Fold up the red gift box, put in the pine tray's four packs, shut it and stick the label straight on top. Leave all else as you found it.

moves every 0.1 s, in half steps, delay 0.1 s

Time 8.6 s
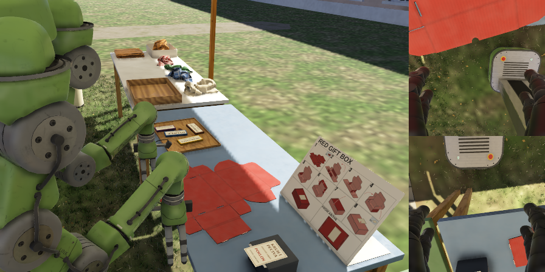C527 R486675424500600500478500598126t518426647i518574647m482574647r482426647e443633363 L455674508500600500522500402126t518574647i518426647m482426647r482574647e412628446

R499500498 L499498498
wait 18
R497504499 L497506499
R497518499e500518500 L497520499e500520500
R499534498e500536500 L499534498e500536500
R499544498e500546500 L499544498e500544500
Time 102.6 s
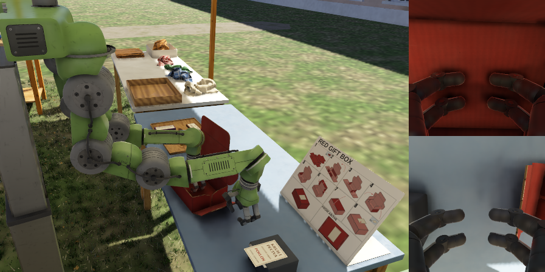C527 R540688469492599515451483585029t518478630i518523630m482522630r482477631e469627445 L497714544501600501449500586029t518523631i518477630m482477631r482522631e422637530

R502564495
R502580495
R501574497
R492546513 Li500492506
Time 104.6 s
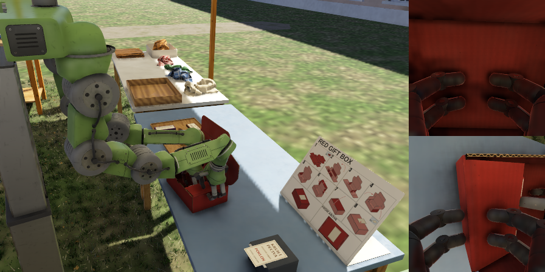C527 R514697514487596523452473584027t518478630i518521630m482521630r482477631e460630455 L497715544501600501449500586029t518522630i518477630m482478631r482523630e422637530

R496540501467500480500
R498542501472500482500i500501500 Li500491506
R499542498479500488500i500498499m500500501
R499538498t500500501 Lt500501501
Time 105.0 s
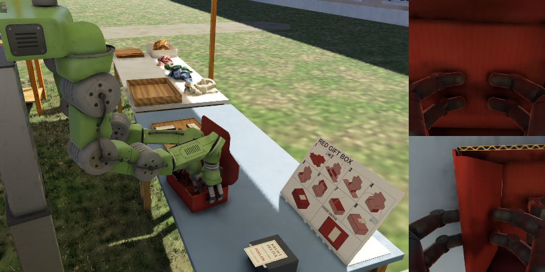C527 R514705514499600503450497587032t518477630i518525632m482525632r482477631e459631460 L497715544501600500449500586029t518522630i518477630m482477631r482523630e422637530

R499532498497500497500t500504499i500494497m500493497r500506498
R501524496t500512495i500482491m500481490r500517491
R503514497t500518489i500473484m500472482r500527483
R502510495t500518489i500474484m500473482r500527483
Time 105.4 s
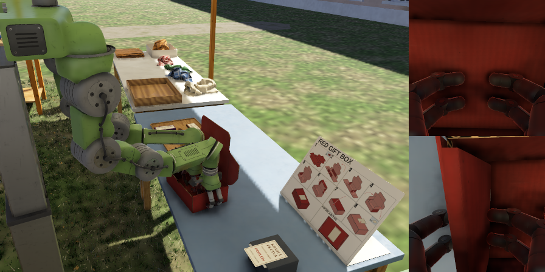C527 R514711514500600500450500587022t518481629i518519628m482519629r482481628e460632462 L497714544501600500449500586029t518522631i518477630m482477631r482523630e422637530

R503508497t500516491i500477487m500477485r500524485
R500504500t500514495i500485495m500485494r500522489 Lm500499501
R501504497t500514494i500485494r500522488
R503506497i500484493m500484492
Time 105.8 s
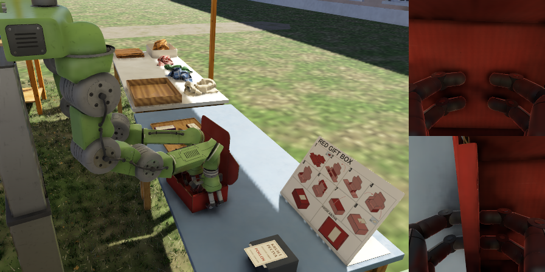C527 R515712512501600500450501587006t519488626i518510625m482510625r482488627e460633461 L497715544501600501449500586028t518523631i518478630m482478631r482523630e423636530

R503510497t500513492i500483491m500483490r500522485
R503512497 Li500490505
hold
Li500489505
hold
Rt500512491i500483492m500483491r500521485
Lt501501500
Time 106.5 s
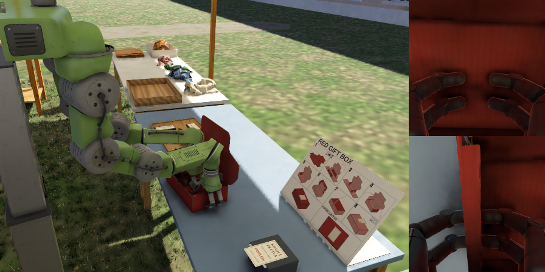C527 R515711512501600500450501587005t519489627i518510626m482510626r482489627e460633461 L497714544501600501449500586028t518522631i518477630m482477631r482523630e423636530

Rt500510494i500487494m500487494r500516489 L494510500
Rt500504498i500495498m500495498r500506497 L492486503
Rt499500500i500499500m500499500r500500501 L491456505
Rt500499500i500501500m500501500r500499500 L493424511t499500500i500499501m500500499
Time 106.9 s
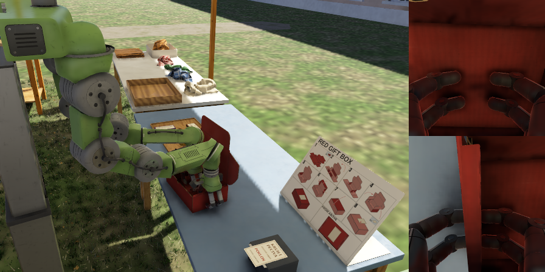C527 R515712512501600500450501587006t519489627i518511626m482511626r482489627e460633461 L496712545500600501449499586037t519523631i518470635m482477631r482523630e422637530

Rt500497501i500501500m500501500r500498501 L493404515i500507496m500501499e489488504
Rt500497500i500502500m500502500r500497500 L485402524i500509495e492486507
R497494497t500493502i500506501m500506501r500493501 L475410537e491486512
R497468499t500492502i500511503m500511503r500492502e497498499 L462438560
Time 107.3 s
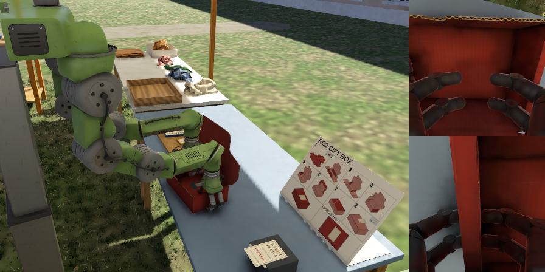C527 R516713512500600499450501587011t519486627i518512626m482513627r482486628e460633461 L494693549501600501449499586032t518523631i518475631m482477631r482523630e418635531

R496438501i500509503m500509503r500493502 L452466579i500502500
R497414503t500496502i500506503r500495502 L453482576
R494406508m500502502 L463486562
R483434525 L479494535
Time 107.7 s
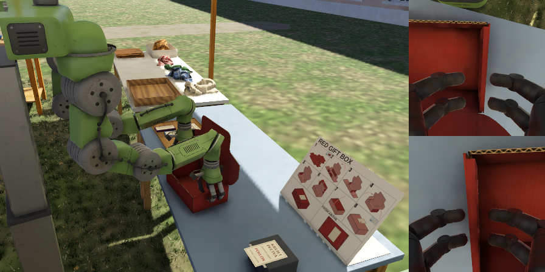C527 R515699512501600500450500587028t519478630i518522630m482522629r482479630e458631460 L485686564501600501449500586029t518523631i518477631m482478630r482523630e414634534

R476472540 L491496512
R481502530
R491516512
R498520501
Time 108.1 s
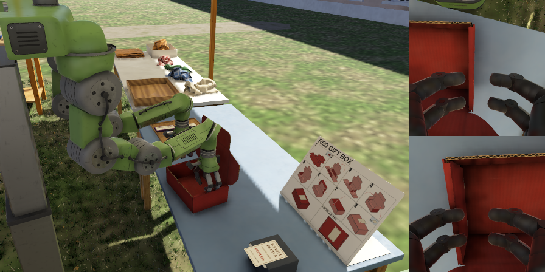C527 R511695518501600499450501587029t519478631i518522630m482522631r482478630e458628462 L484686567500600501449499586029t518523631i518478631m482478630r482523630e413634535

R499518498
R499522496
R497526497
R497526497t499498503r500498502
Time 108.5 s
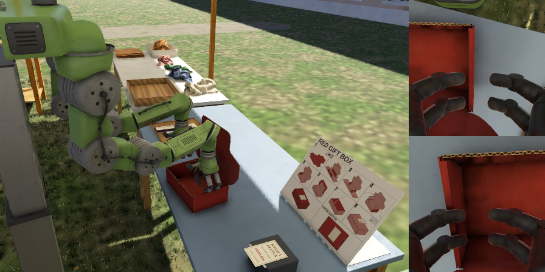C527 R512696519502600499451502587027t519479628i518522630m482522631r482479629e459628463 L483685566500600501449499586029t518523631i518478631m482478630r482523630e413634535

R498526494r500497503
Rt499497504
Rt499496505r500497504
Rr500496504
Rt500495506
Rr500496505
